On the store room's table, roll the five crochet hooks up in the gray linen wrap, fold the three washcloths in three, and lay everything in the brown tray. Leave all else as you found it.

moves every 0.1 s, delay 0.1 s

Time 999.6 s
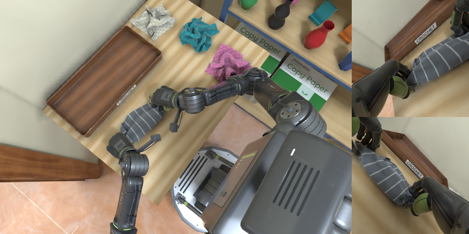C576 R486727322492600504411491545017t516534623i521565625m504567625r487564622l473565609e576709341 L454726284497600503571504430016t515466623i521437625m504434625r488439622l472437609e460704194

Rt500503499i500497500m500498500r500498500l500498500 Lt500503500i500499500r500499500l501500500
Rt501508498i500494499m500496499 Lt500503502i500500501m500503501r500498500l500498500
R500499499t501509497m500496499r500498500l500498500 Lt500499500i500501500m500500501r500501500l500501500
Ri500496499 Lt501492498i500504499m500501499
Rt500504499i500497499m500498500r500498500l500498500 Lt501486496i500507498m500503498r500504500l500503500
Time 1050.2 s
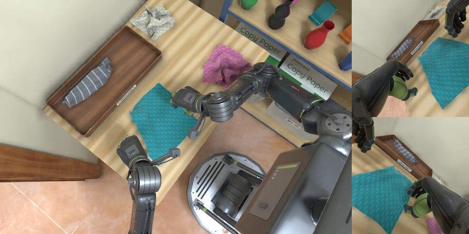C576 R511705308496600503419495559030t515524624i521570625m504569625r487570622l473572609e585695335 L474702272497600504555506417031t515476625i521431626m504430625r488430622l472428609e482693184

B472503500
hold
hold
hold
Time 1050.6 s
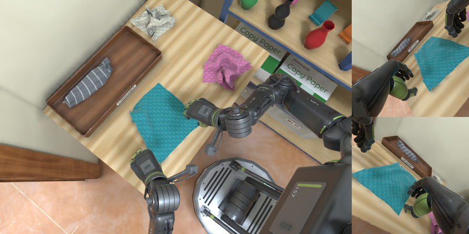C576 R517705303495600504419494559030t515524624i521570625m504569625r487570622l473572609e591695330 L480702267496600505555506417031t515476625i521431626m504430625r488430622l472428609e487693179

hold
hold
hold
hold
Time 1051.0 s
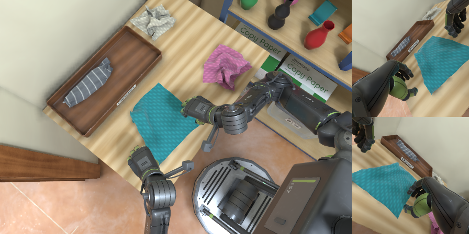C576 R516705304496600503419495559030t515524624i521570625m504569625r487570622l473572609e590695331 L479702268497600504555505417031t515476625i521431626m504430625r488430622l472428609e487693179

hold
hold
hold
R502502500500499500500 L504502501m500501500
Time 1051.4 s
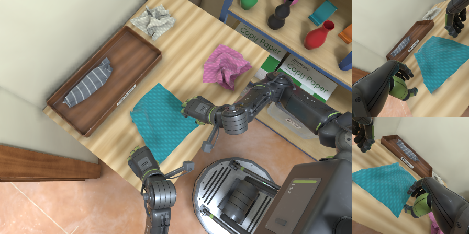C576 R516705304496600503419495559030t515524624i521570625m504569625r487570622l473572609e590695331 L479703268497600504555505417031t515476625i521431626m504430625r488430622l472428609e487693179

R503507501500498500500i500499500 L506506502500501500500
R503511502500498500500 L507511504
R503513503500498500500 L507514506500502500500l500501500
R503515503500497500500 L508516506
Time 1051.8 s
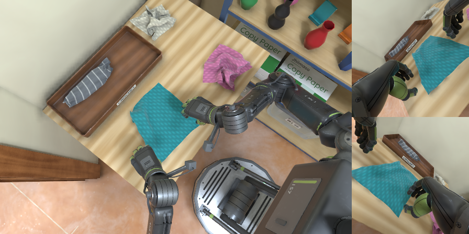C576 R517710305496600503418495557029t515524624i521569625m504569625r487570622l473572609e594696331 L481707270497600504554505416030t515476625i521431626m504431625r488430622l472428609e488695180

R503517502 L508517505500501500500
R503518502500498500500 L508519504499501500500
R502519502 L506520504500501500500
R502518501500499500500 L504520503500501500500
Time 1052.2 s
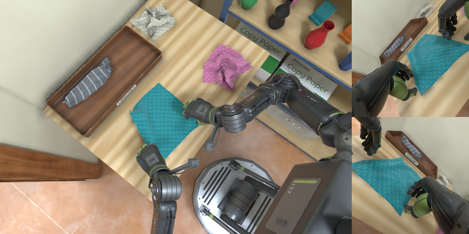C576 R517718306496600503416496554029t515524624i521569625m504569625r487570622l473572609e600699331 L484716272497600504553505415030t515476625i521431626m504431625r488430622l472428609e491699179

R501518500 L503520502
R501516500 L502518501
R501514500 L502517501
R501512500 L502514500
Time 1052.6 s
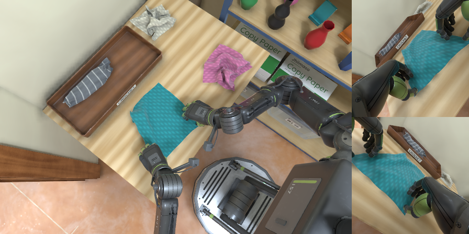C576 R518724306496600503416496554029t515524624i521569625m504569625r487570622l473572609e602701330 L484723273497600504552504415030t515476625i521431626m504431625r488430622l472428609e493702178

R501510500 L501510500
L500505499
R501502499
hold
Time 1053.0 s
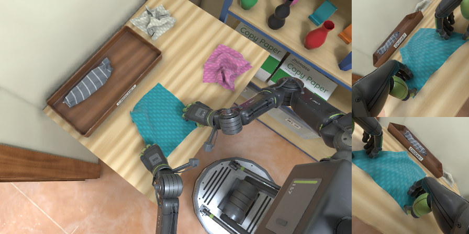C576 R518727306496600503416495554029t514524624i521569625m504569625r487570622l473572609e604703329 L485726273497600504552505415030t515476625i521431626m504431625r488430622l472428609e495703177

Rt501500500 Lt501500500
Rr500496500l500496500 Lt500498500i500501500r500504500l500504500
Rt501505500i500498500m500499500r500494500l500494500 L500501500t501493498i500503499m500501499r500506500l500506500
R500501500t501504500i500496500m500495500r500496500l500496500 Lt501488497i500506498m500503499
R500501500500500501500t501505500i500496500r500498500l500498500 L500501501501500500500t501485496i500507498m500504499
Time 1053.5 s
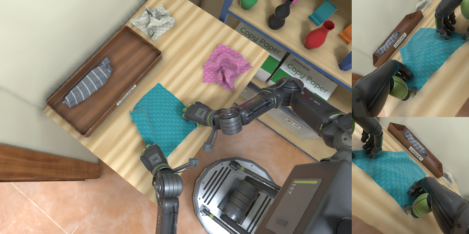C576 R518727306496600502416496554028t514526624i521568625m504569625r487565622l473568609e604703329 L485727273497600503552504415026t515472624i521432625m504432625r488434622l472433609e495703178

Ri500498500m500499500r500497500l500497500
R500501500t501509498i500496499m500498499r500496500l500496500 L500499500i500503500r500501500l500501500
R500501500501500501500t501514496i500493498m500497499r500496500l500496500 L500498500501500501500t500497500i500502500m500502500r500502500l500502500
R500501500t501513496 Li500502500
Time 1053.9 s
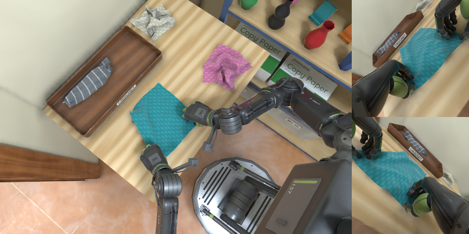C576 R517728307496600502416495554017t515532623i521563625m504565625r487562622l473564609e604703329 L484727274497600504552505415008t516460621i521438624m504435624r488436622l472435609e495704177

Rm500497499l500498500 Lt500498500i500503500m500502500r500503500l500502500
R500499500501500501500t500504499i500498499r500498500l500498500 L500499500501500501500t500497500i500503500m500502500l500502500
R500498500t500498501i500500501m500499500 Li500503500m500503500r500503500l500503500
Rt499492504i500502502m500498501r500495500l500495500 L501499500t500497499i500503499
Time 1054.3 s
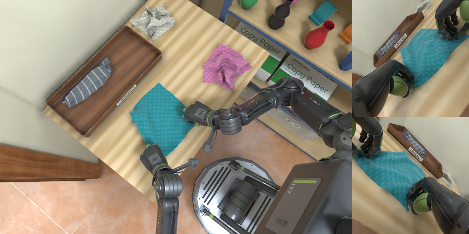C576 R517728307495600504416493553002t516543620i521557623m504561624r487559622l473561609e604703329 L484727274496600506552507415004t516458621i521441624m504438624r488439622l472437609e495704177

R500498500500500501500t499493504i500502502r500495500l500495500 L501498501501500500500t500497499i500503499m500503500r500503500l500503500
Rt499496503i500498501m500497501r500495500l500495500 Lt500497499i500503499
Rt500501501i500496500m500496500r500494500l500495500 L500499500
Rt500502501i500495500m500496500r500494500l500495500 Lt500498500i500502500m500502500r500501500l500501500
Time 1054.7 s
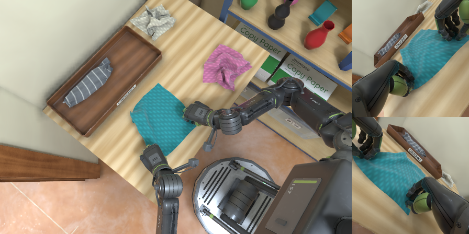C576 R517727307494600504416493553005t515538624i521557625m504558625r487553622l473555609e604703329 L484727274496600507552508415000t516455621i521444623m504440624r488443622l472441609e495704177

Rt500503500i500495500m500495500r500494500l500495500 Lr500501500
Rt500504500i500495500m500496500l500495500 Lt500497499i500502500l500501500
Rt500504500i500495500m500495500 Lt500496499i500503500m500502500r500502500l500502500
Rt500504500i500495499m500495500
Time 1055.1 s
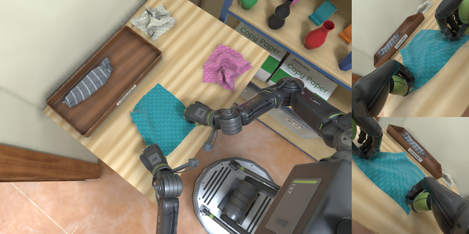C576 R517727307494600504416493553000t515541624i521553626m504553625r487547622l472549610e604703329 L484727274496600507552508415000t516455621i521444624m504441625r488444622l472442609e495704177

Rt500505500i500494498m500495500 Lm500503499r500502500
Rt500506500m500495500 Lt501495499i499504499r500502500l500502500
Rt500505499i500498499m500499499 Lm500503499
Rt501509497i499495499m501498499
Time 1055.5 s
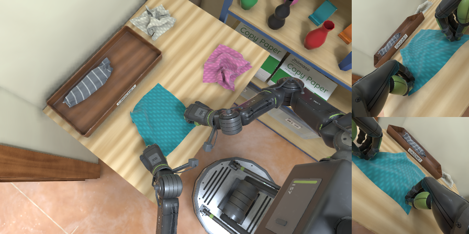C576 R517727307493600504416493553000t515542626i522551626m503549626r487547622l473549609e604703329 L484727274496600507552508415000t516455621i521444624m504443624r488446622l472444609e495704177

Rt501516494i498489496m501495498 L500500499t501495498i500505498r500501500l501501500
Rt502518494i498487496m501494498 Lt501494498m500503499r500501500
Ll500501500
hold
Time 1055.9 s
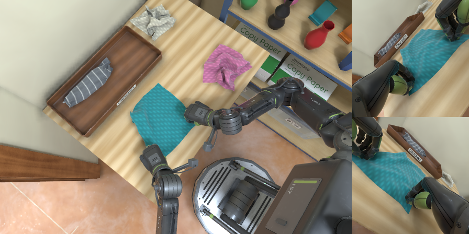C576 R517727307494600504416493553000t514544625i521551626m504548626r487547622l473548609e604703329 L484727274496600507552508415000t516454622i521445624m504443625r488447622l473445609e495704177

Rt502517494m500495498 Li500505498r500501500
Lm501503499
Ri499488495 L502500499500499500500
R502501499501499500500 L503500498500497500500
R503501498501497500500 L506501497500496500500
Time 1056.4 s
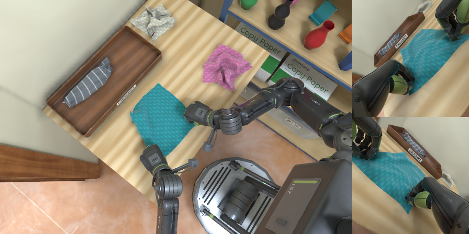C576 R516727307493600504416492553000t514544625i522550625m503547626r487547622l473548609e604703329 L484727274496600507553508416000t516454622i521445624m504443625r488448622l472446609e495704177

R504501498500496500500t502518494 L507501495500495500500
R505501498499496500500 L509501494500495500500
R505501497500496500500 L509501493500494500500
R504500497500496500500 L509501492500495500500
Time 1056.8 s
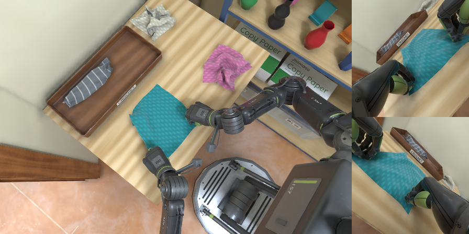C576 R518727306493600504413492549000t514545625i523549625m504547626r487547622l473548609e606702330 L486727272495600507559508420000t516454622i521445624m504443625r488448622l472446609e497705176

R504500497500495500500 L509501492500496500500
R504501497500495500500 L509501492499496500500
R504501497500496500500e504496504 L508501493499497500500
R504500498500497500500 L508501494
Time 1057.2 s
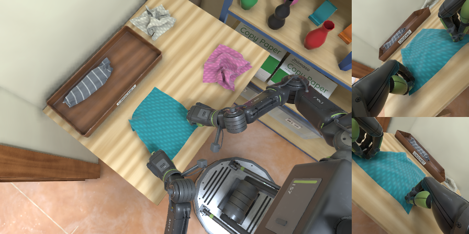C576 R519727305492600503410492542000t514545625i523549625m504547626r487547622l473548609e609701332 L490727269495600506564508424000t516454622i521445624m504443625r488448622l472446609e499708175

R503500498500497500500 L506501494
L504501496
hold
L502501499
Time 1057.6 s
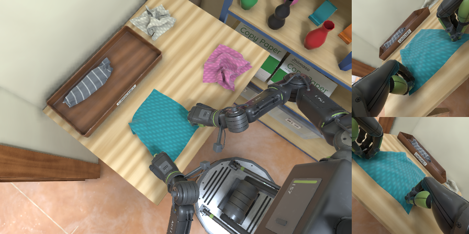C576 R520727305492600503409492540000t514545625i523549625m504546626r487547622l473548609e610701332 L491727267494600506564508424000t516454622i521445624m504443625r488448622l472446609e499708174

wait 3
B495500500
B483500500
R503500498 B468500500
B459500500
